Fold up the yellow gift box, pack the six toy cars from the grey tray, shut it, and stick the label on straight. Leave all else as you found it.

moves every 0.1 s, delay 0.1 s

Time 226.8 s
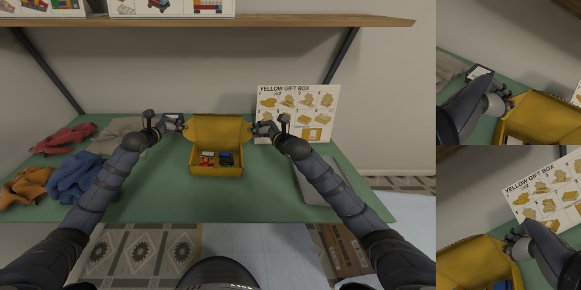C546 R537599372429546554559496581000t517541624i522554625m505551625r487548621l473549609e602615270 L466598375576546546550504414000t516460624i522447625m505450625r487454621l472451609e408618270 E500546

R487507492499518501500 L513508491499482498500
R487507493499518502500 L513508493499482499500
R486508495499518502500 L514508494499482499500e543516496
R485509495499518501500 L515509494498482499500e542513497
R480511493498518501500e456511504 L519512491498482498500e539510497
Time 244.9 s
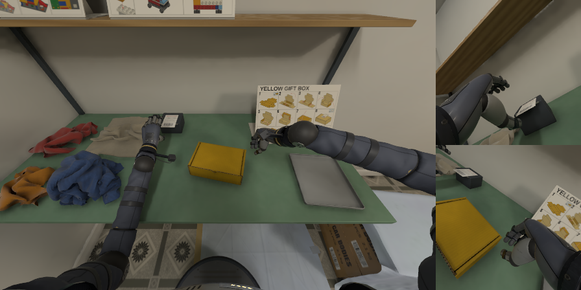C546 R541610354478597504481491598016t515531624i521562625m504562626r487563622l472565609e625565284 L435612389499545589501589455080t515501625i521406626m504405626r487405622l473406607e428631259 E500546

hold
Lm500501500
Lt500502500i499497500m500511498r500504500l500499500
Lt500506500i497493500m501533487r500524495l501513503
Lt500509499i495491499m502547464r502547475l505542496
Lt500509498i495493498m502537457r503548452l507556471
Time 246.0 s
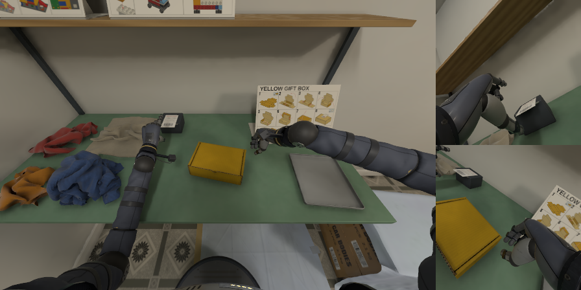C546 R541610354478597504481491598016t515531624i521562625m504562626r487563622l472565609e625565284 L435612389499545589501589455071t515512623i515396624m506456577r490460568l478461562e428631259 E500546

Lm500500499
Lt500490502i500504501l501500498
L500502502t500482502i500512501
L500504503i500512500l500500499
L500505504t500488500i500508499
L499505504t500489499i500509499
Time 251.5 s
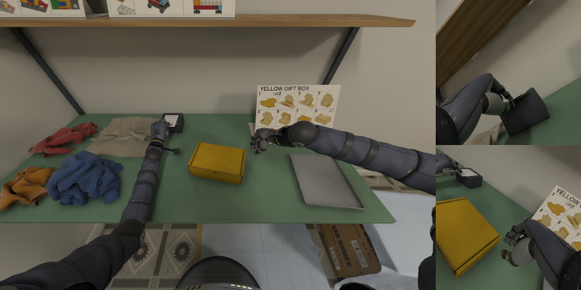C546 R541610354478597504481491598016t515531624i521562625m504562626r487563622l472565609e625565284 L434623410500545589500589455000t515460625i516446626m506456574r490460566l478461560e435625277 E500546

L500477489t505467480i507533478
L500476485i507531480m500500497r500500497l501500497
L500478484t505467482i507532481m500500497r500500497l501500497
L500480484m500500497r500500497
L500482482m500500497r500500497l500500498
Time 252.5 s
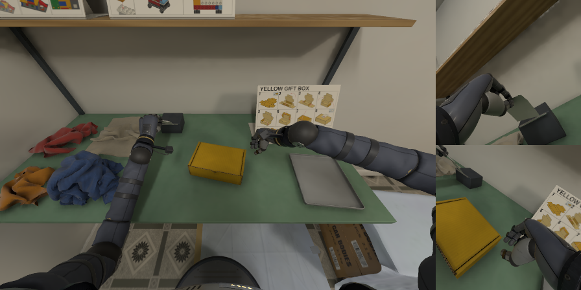C546 R541610354478597504481491598016t515531624i521562625m504562626r487563622l472565609e625565284 L434602392500545589500589455000t515457623i517449625m506456565r491460558l479460553e422627264 E500546

R503502502500499500500 L519493478500502500500m500499498r499499499l500499499
R501501500 L537500478500503500500e512508486
L546503478500504500500e520510486
L547503478500504500500t506468482r500499499l500499499
R500501500 L547503479500504500500
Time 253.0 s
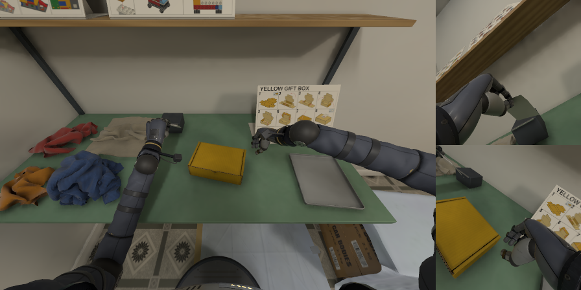C546 R542610354478597504481492598016t515531624i521562625m504562626r487563622l472565609e625565284 L449600380504546589498589454000t515457623i517449625m506455563r490459557l478459551e425631256 E500546

L546503479500504500500
L546503478500505500500
L547503478500505500500
L547503478500504500500
L546503478500504500500
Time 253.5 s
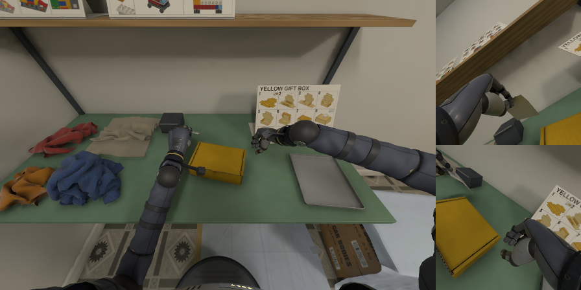C546 R542610354478597504480492598016t515531624i521562625m504562626r487563622l472565609e625565284 L475601368511546588494589455000t515457623i517449625m506455563r490458556l478458551e440635248 E500546

L546503478500505500500e522501486
L546503479500505500500e513500490
L543503480500504500500e509500493
L538503482500504500500e507500495
L531502485500503500500e504500498
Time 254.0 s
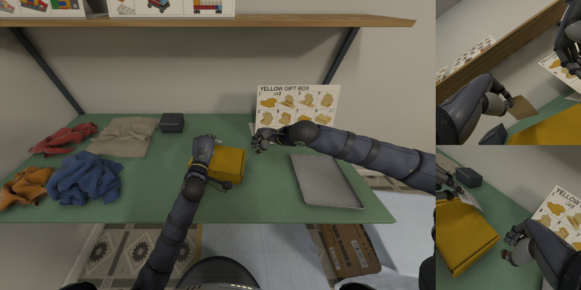C546 R542610354478597504481492598016t515531624i521562625m504562626r487563622l472565609e625565284 L501602356518546587490589455000t515457623i517449625m506455563r490458556l478458551e453635240 E500546

L524502489500502500500e501500501
L513502494
L504501498500501500500
L500501500
hold
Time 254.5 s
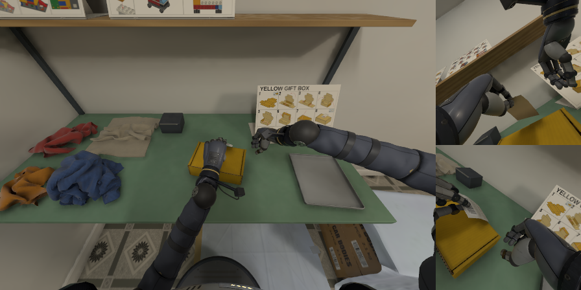C546 R542610354478597504480492598016t515531624i521562625m504562626r487563622l472565609e625565284 L508602353520546587489589456000t515457623i517449625m506455563r490458556l478458551e454635240 E500546

hold
hold
Le492500505
Le479500515
Le468499524
Le464496529
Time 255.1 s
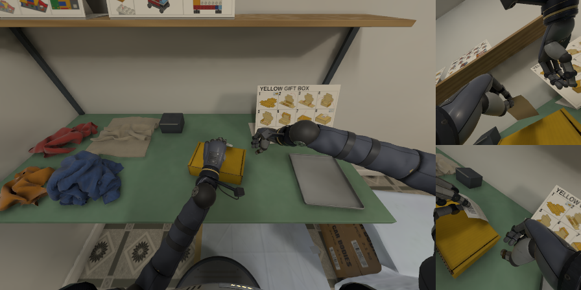C546 R542610354478597504481491598016t515531624i521562625m504562626r487563622l472565609e625565284 L508602353520546587489589456000t515457623i517449625m506455563r490458556l478458551e445635246 E500546

Le464492532
Le465489534
Le467486535
L500501500500500499500e472485532
L499503498499499497500e487492516
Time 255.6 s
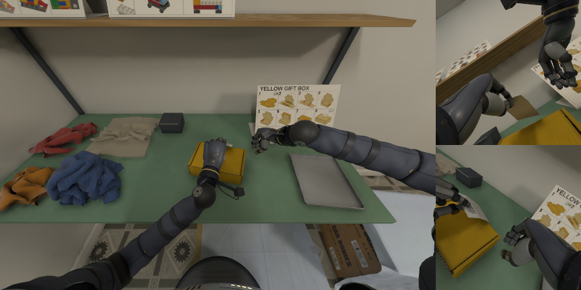C546 R542610354478597504481491598016t515531624i521562625m504562626r487563622l472565609e625565284 L508602353520545587489589456000t515457623i517449625m506455563r490458556l478458551e431631260 E500546

L499505496498497494500e501501498
L500505494498497493500
L500505494498496492500t507468482r500499499
L499505494498496492500
L499505495499497493500
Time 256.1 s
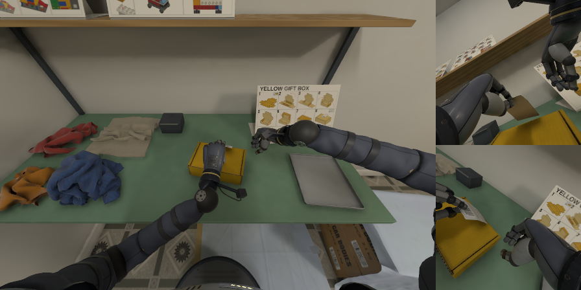C546 R542610354478597504481491598016t515531624i521562625m504562626r487563622l472565609e625565284 L507604351520546587503588453000t515457623i517449625m506455563r490458556l478458551e431631260 E500546

L500503497499498496500
L500502499
hold
hold
L500503500
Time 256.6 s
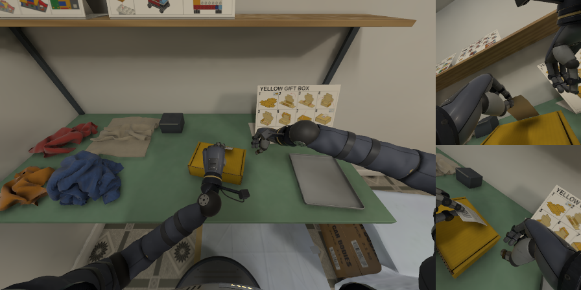C546 R542610354478597504481491598016t515531624i521562625m504562626r487563622l472565609e625565284 L507605350521546587508587452000t515457623i517449625m506455563r490457556l478458551e432632258 E500546

L500505500
L500506500
L500506500
L500508496
R497501501499501500500 L499510493
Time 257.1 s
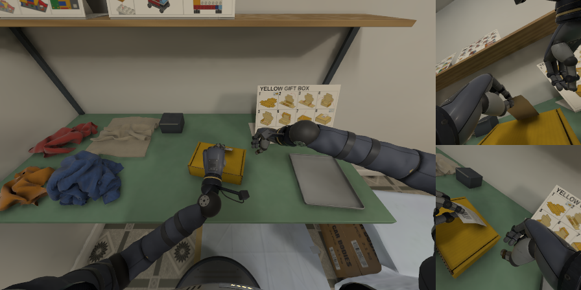C546 R542610354478597504481492598016t515531624i521562625m504562626r487563622l472565609e625565284 L507607349521546587508587452000t515457623i517449625m506455563r490457556l478458551e432632257 E500546

R482502503497507498500e484500521 L498511491501500500500
R466503507495512496500e468501538 L497512491502500500500
R457504509493515495500e457503545 L497515493503500500500
R456504510492515495500e450503544 L497515494503500499500
R457504509493515495500e447499540 L499515494502500499500
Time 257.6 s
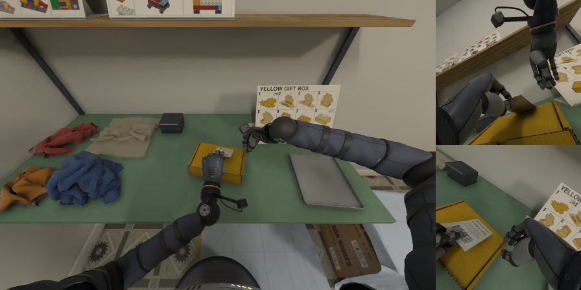C546 R530611357482598500495499600016t515531624i521562625m504562626r487563622l472565609e614566297 L506612345520543588508589454000t515457623i517449625m506455563r490457556l478458551e430633253 E500546

R459505509494515495500 L500514494502500500500
R464511507494513496500 L499514495
R470519505495510497500 L498514496
R483522503498506498500 L499510498
R494522501
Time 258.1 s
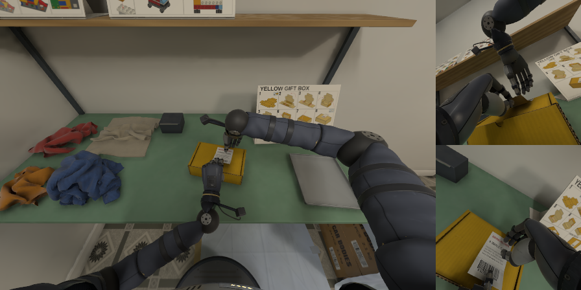C546 R510616360489599492520511597016t515531624i521562625m504562626r487563622l472565609e588567313 L506619343521541589509590457000t515457623i517449625m506455563r490457556l478458551e428633249 E500546

R501518500
R501515500
R500512499499500500500m500502501 Lt508468482
Rm500504502
Ri500503501r500501500
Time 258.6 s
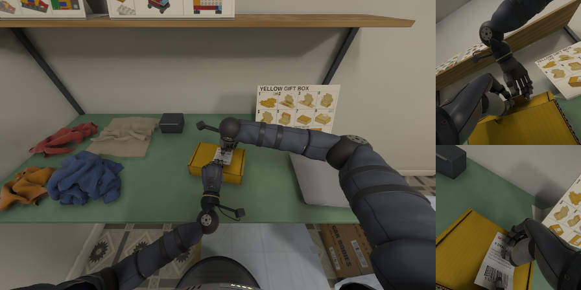C546 R508622362489599493522509597013t515531624i521560624m504559624r488562621l472565609e585571314 L505620343521541589509590457000t515457623i517449625m506455563r490457556l478458551e427633250 E500546

Rm500505502
Ri500504502m500506503 Lt506475488i505525487
Rm500507503 L500500502496500500500t502491497i502509497
Ri500504502 L500499503492500501500t500501500i500499500
Rm500507503 L500498504491500502500t500502500i500498500
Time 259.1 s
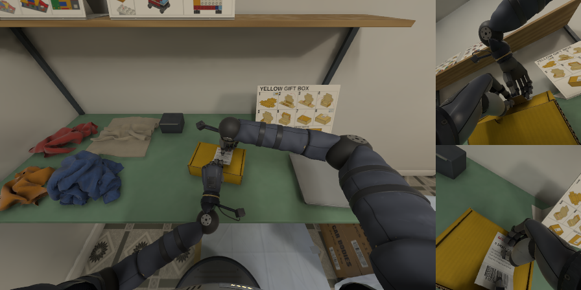C546 R508621362489599493523509597014t515531624i521561625m504560624r488563621l472565609e585570314 L506619343521544587508588454000t515458624i517448625m506455563r490457556l478458551e428633250 E500546

Ri500505501m500507503 L500498504491500503500t500499500i499501500
Rm500508503 L500498505491500502500t500501500i499500500
L500499505491500502500t500503500i499497499
Ri501505502m500508504 L500499505490500502500t500511500i499489499m500501505r500502504l500502504
Rm500508504 L500499504490500502500t500506500i500494499m500500504r500501503l500501503
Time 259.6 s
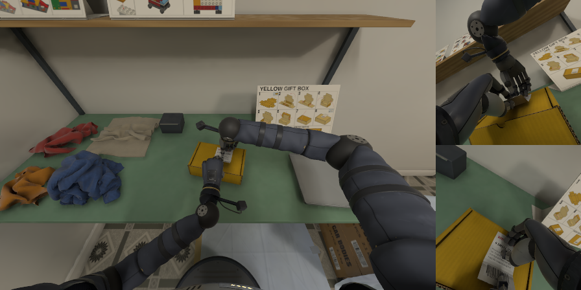C546 R508621362489599493522509597015t515531624i521561625m504561624r487563621l472565609e585570314 L506618344519557580505581441000t515460624i516447625m506455563r490457556l478458551e431633251 E500546

Ri501505502m500509504 L500500502490500503500t500511500i499492500m500500503r500502507l501503503
L499501499489500503500t500509500i499496501m500502504l501501504
Rm500509504 L499501497488500503500t501509500m500502505r500501503
Ri501506501 L499500495489500502500t500505500r500500502l500500503
L498501493493500501500t500498501r500500502l500500503
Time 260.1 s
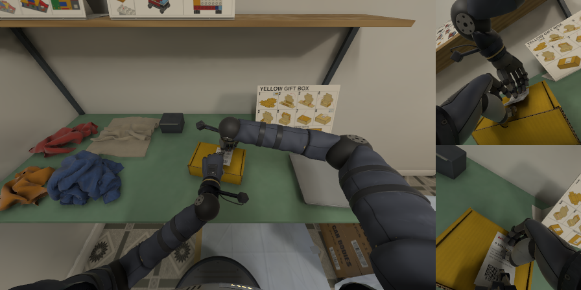C546 R508621362489599493523509597015t515531624i521561625m504561625r487563621l472565609e585570314 L505618343516572567502568427013t515474624i515436626m506457570r490460563l479461556e434633255 E500546

Rm499510504 L497502492t500496501m500500502l500500502e497500498
L497502491t500496500r500500502e494500496
Ri500506502m499510505 L497501491t500497500m500499502
L499502495
Rm500510505
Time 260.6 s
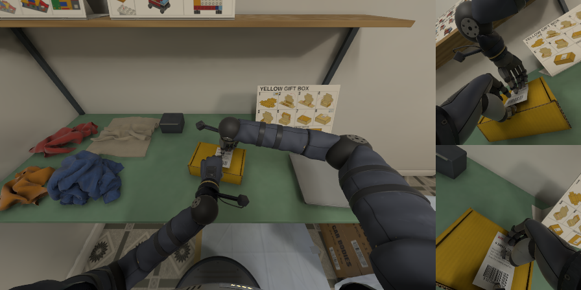C546 R508621362489599493522509597016t515531624i521562625m504562625r487563621l472565609e585570314 L504618338515576563501563423010t515471625i515435626m507457573r490460566l478461559e433633253 E500546

Lm500499501
Rm500510504
Ri500506501
Rm500511505
hold
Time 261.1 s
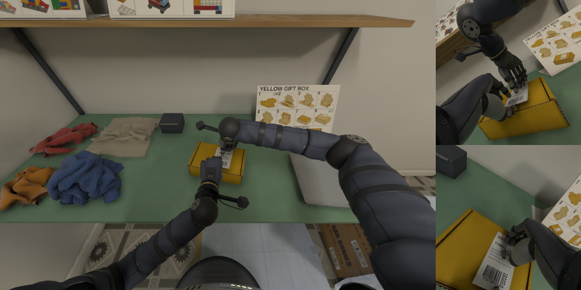C546 R508621362489599493522509597016t515531624i521562626m504562625r487563621l472565609e584570314 L504618338515576563501563423010t515471625i515435626m507456574r490460566l478461559e433633253 E500546

L500503504
hold
hold
Rm500512505
hold
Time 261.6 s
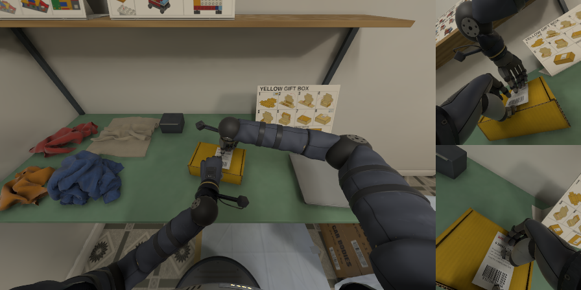C546 R508621362490599493522509597016t515531624i521563626m504562625r487563621l472565609e584570314 L504618338515576563501563423010t515471625i515435626m507456574r490460566l478461559e433633254 E500546

L498503497t500497499i500503499
L494505486501500501500t500491498i501509498m500500499r500500499
L490510480503501501500t500497499i500503499m499500500r500500501
L488518483508504502500t500492498i501508498m500500498r500500499l501500499
Ri501504500 L487525489513506503500t500502501i500498501m500500501r500500501l500500501
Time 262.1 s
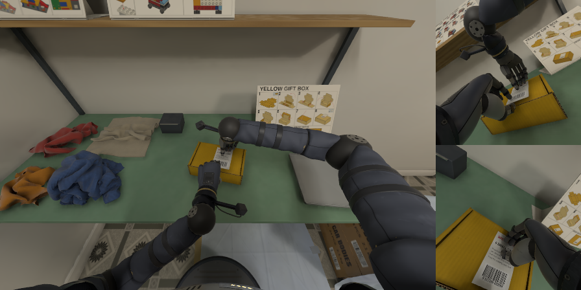C546 R508621362490599493522509597016t515531624i521563626m504562625r487563621l472565609e584570314 L502619333515575564500565424001t515465623i516441624m506456574r490460565l478461559e429633248 E500546

Rm500512505 L488529493515507504500t501495499i501505499m500500499r500500499l500500499e463489480
Rm500513505 L491529496514507504500t500504501i499496501m500500501r500500501l500500501
L494525502510506503500i499497501
Ri500502501 L498519508506504501500
R500509500i500501501m499513505 L500512513
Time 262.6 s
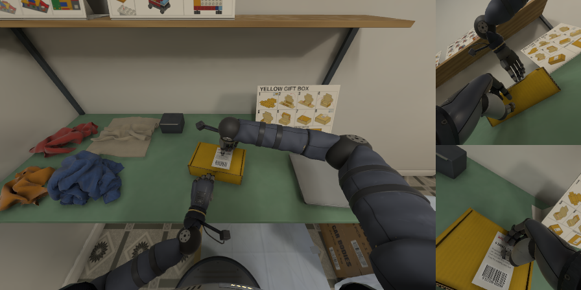C546 R508621362490599493522509597017t515531624i522565625m504562625r487563621l472565609e585570314 L497632329519559578488581442002t515465624i516441625m506456574r490460566l479461559e413629239 E500546

R499508497 L501507512
R497508491498500501500i500500501m499513505 L501503507
R496508484i499499500
R496509481i499497499e502502499
R495511479497500501500m500502502 Li500497501
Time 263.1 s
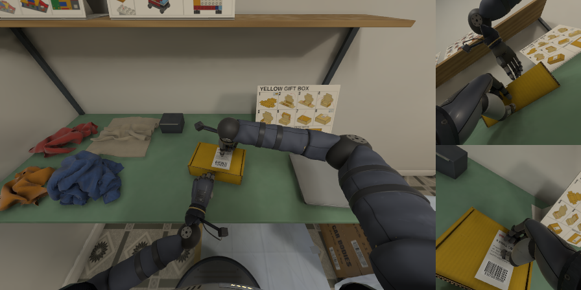C546 R507620359489599493523509597022t515531624i521565626m503572628r487563621l472565609e584570314 L497634332520557580487582444003t515467624i516441625m506456574r490460566l479461560e413629240 E500546

R495513479496500501500m501495501
R495513478495499501500m501490500
R496512478493499502500m501488499 Li499496501
R496512478492500502500m500488498 Li499495501
R496511478492500502500m500488498
